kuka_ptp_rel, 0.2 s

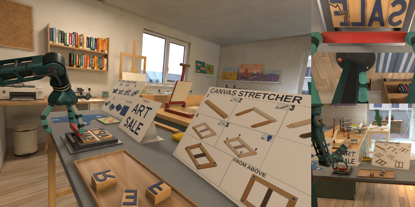R joints -1 11 94 39 -94 107, 455 76 68, 1 0 -100, -16 -99 0, 127, tips 0 -84 150, 74 43 149, -40 23 153. Torso joints 780. Base. Camera 587 -611 271, 32 94 -14, 95 -32 7

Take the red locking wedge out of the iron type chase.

PTP_REL {A1 -5.60, A2 -1.19, A3 2.23, A4 -1.27, A5 2.54, A6 4.88}
GRIP(112.8)
SET_thumb({thumb_x 0.0, thumb_y -4.7, thumb_z 0.0})
SET_index({index_x 3.9, index_y 2.5, index_z -0.5})
